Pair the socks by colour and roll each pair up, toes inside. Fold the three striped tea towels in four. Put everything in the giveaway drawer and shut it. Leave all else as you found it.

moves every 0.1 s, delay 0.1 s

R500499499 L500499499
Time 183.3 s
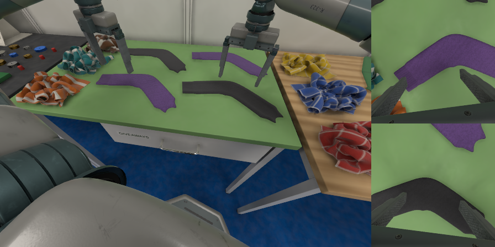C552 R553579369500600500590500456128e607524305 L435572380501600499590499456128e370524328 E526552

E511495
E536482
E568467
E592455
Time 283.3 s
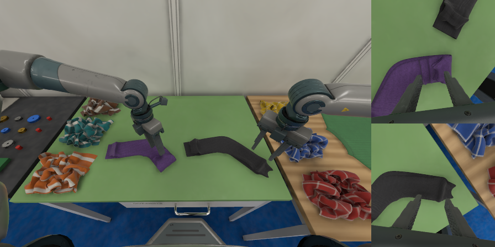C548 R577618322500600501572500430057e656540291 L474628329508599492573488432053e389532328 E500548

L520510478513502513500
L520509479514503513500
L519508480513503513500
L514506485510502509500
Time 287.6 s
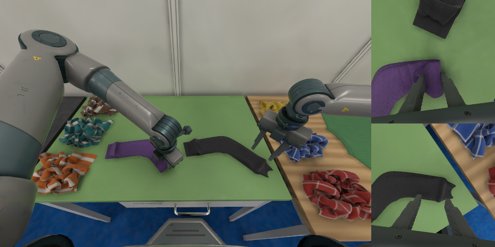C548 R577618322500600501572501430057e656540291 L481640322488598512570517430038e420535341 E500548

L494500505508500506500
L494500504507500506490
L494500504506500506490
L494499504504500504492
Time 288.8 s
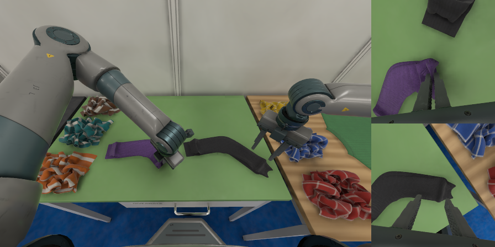C548 R577618322500600501572501430057e656540291 L478640325479595522567531433007e426534342 E500548

L499501500
hold
hold
L499501499
hold
L499502499
hold
L499501499
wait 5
L499499499495500496500
L499497499491500492500
L499495499487500489500
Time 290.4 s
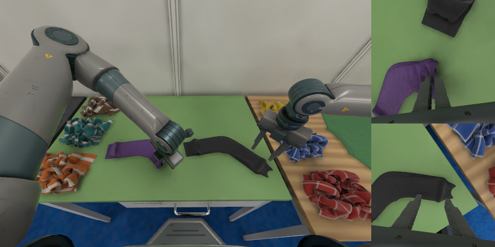C548 R577618322500600501572501430057e655540291 L478640325481596519568527432007e422534341 E500548

L498493499486501487500
L498493500486501487500
L498492501487500486500
L497492502487499486500
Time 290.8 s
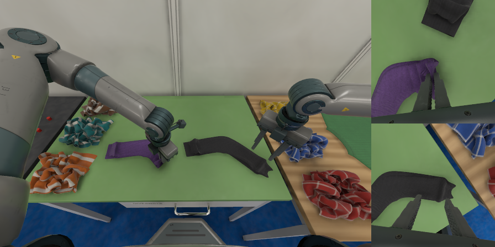C548 R577618322500600501572501430057e656540291 L478638325495600504570506429007e406534336 E500548

L496491502487499486500
L496491502487498486500
L495491503487498486500
L494491503487498486500
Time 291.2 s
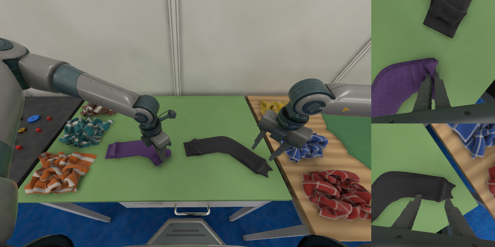C548 R577618322500600501572501430057e656540291 L477635326511599490571485431007e391537330 E500548

L494491504487498486500
L494492504487498486500
L493493504487497486500
L493495504488497487500
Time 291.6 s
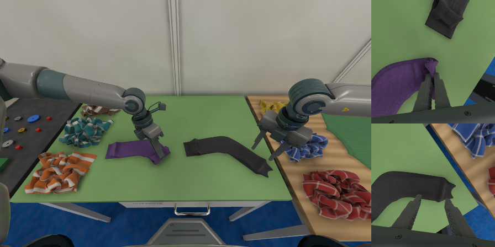C548 R577618322500600501572501430057e656540291 L475633327526594476568465436007e380542323 E500548

L493497504489498488500
L494499504489498488500
L494501504490498488500
L494502505490498488500
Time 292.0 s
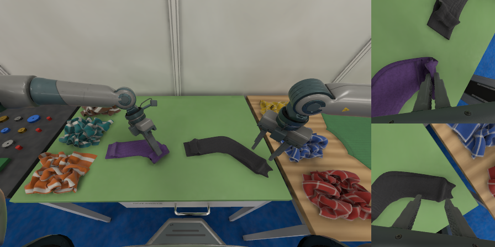C548 R577618322500600501572501430057e656540291 L473632329539586466564448443007e373549318 E500548

L493503504490498489500
L493505504490498489500
L493506504490498489500
L493507504490498488500
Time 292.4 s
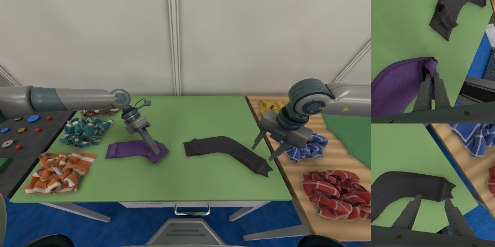C548 R577618322500600501572501430057e656540291 L471634331550576458558435451007e369557315 E500548

L493508504491498489500
L495506503493499492500
hold
hold
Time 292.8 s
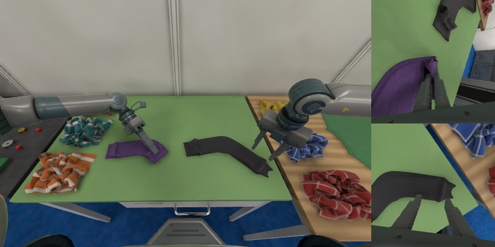C548 R577618322500600501572501430057e656540291 L469636332557567453552425458007e368563313 E500548

R500499499
hold
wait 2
L499500500504500504505
L497501502507500508510e503484505
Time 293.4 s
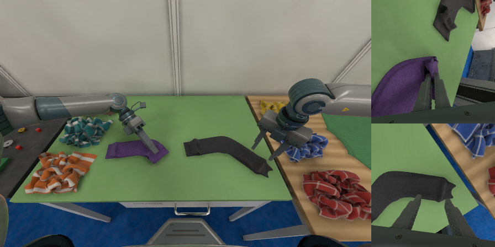C548 R577618322500600501572501430057e656540291 L469636332557567453552426457007e368563313 E500548

L496501503510499511500
L495502503511499513506
L495502503512499513500
L495502504511500513506
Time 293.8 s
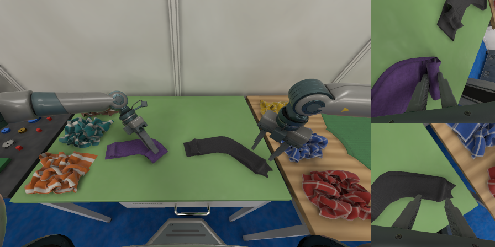C548 R577618322500600501572501430057e656540291 L468637333548579461561438450022e369556314 E500548

L494502504511500513500
L494503504511500513506
L494502504511500513500
L494503504510500512506e512478510
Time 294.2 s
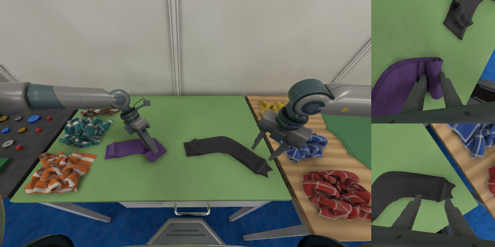C548 R577618322500600501572501430057e656540291 L466637335536589471569454444032e371550317 E500548

L494502504510500512500e513480510
L493503504510500512505e513481510
L494502504510500512500
L494502503510500512505
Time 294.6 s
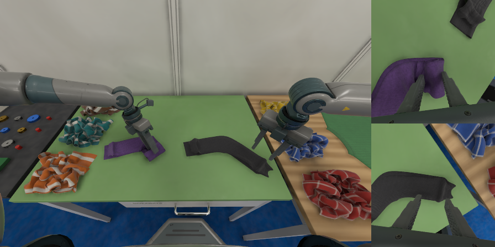C548 R577618322500600501572501430057e656540291 L465637336524595481574470440042e374543319 E500548

L495502502509500511500
L496501502508500510504
L497501501508500509500
L497501502507500509505
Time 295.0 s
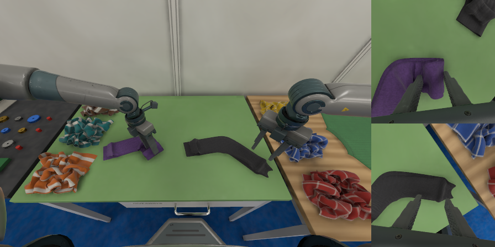C548 R577618322500600501572501430057e656540291 L463638337512599490577484438050e379539323 E500548

L497500501507500508500
L497500501506500508500
L498500501505500505500
hold
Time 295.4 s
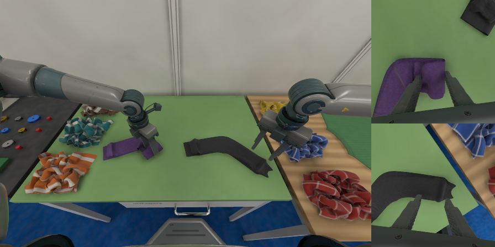C548 R577618322500600501572501430057e656540291 L463638337504600497577495437055e384537325 E500548

hold
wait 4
L499500499
L499501499
L499502499
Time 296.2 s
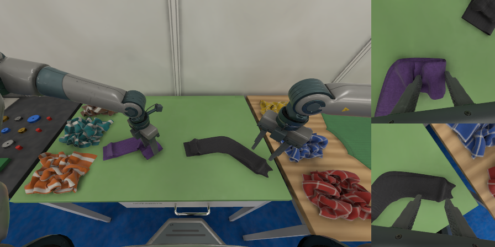C548 R577618322500600501572501430057e656540291 L463638338503600498578496437055e384536326 E500548

L500503499
L500503499
L500503499
L499503499
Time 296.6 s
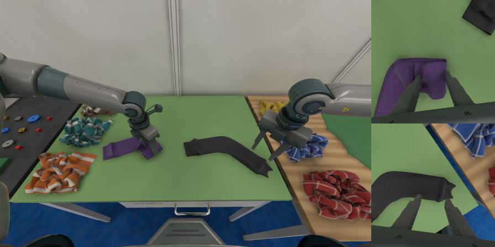C548 R577618322500600501572501430057e656540291 L463639338503600498577497437055e384537326 E500548

hold
hold
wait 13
L500495499
L500490498
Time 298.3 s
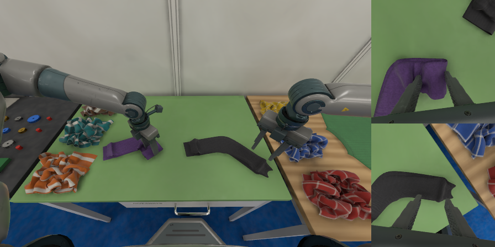C548 R577618322500600501572501430057e656540291 L462640338503600498578497437055e384537326 E500548

L499485498
L499484499500500500500
L499483499
L500484499
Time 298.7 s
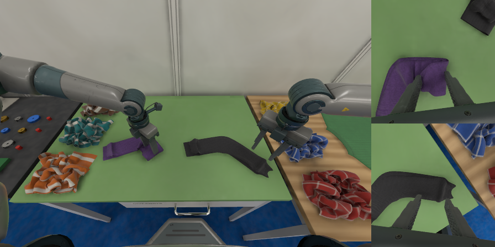C548 R577618322500600501572501430057e656540291 L463635338503600498578497437055e383534325 E500548

L500484498501500502500
L501485497503500504500
L504485495504500506500
L506486493505500507500
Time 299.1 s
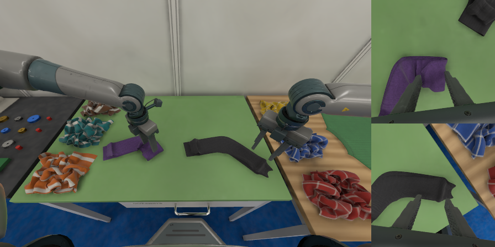C548 R577618322500600501572501430057e656540291 L463631337501600500578499437055e385531325 E500548

L508486490505500507500
L508487489505500506500
L506491491504500504500
L503495494
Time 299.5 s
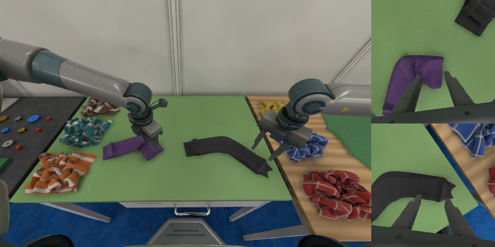C548 R577618322500600501572501430057e656540291 L465627334493600505577509437055e392526328 E500548

hold
hold
hold
R487499500500500500497 L488498500499495498494e485499491
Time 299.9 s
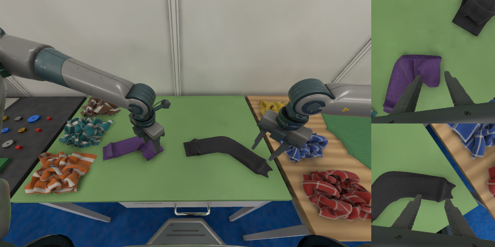C548 R577618322500600501572501430057e656540291 L466626334492599507577511437055e393526329 E500548

R475499501500500500495 L476497501498489496488
R464498501500499500500e474493538 L466497502498484494500
R459498502500499499497e469490543 L462497502497483493493
R457498502e466492544 L463497501498482493500
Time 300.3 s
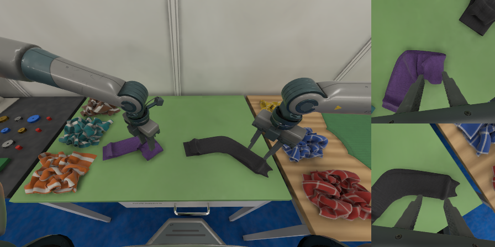C548 R570618323500600500572500430049e649538301 L459625334495600504584506446036e381526322 E500548

R458499502500499500500e464493542 L465497501498482493493
R458499503e463494540 L467498501498482493500
R458499503499499501496e461495538 L468498501497482493494
R457499503e459497537 L469498501497482493500
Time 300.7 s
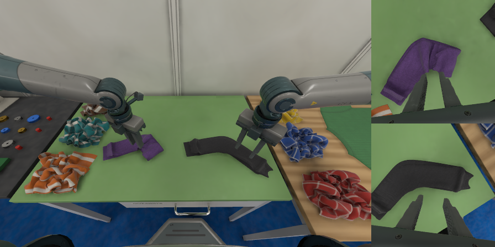C548 R557617324500600500572500431045e638536314 L448624335503600501593498464023e368529310 E500548

R456500503500499500497e459497536 L470498502498482493493
R456500503500499500500e458496534 L472499501498482493500
R456499503 L474499501498483494494
R455499504500498501500 L477499500497483494500
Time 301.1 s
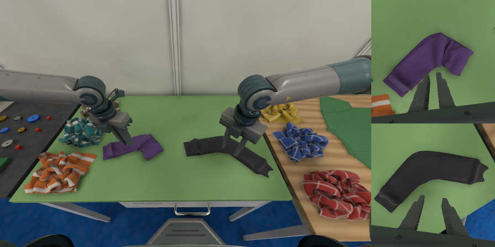C548 R545617325501600500573499432042e628534322 L440624336510600500598490481016e360532301 E500548

R455499504500498501497 L479499500498483494500
R454500505 L480499500499485494500
R453500505 L481500499499489495500
R451501505500499500500e449501524 L482502498500492496500
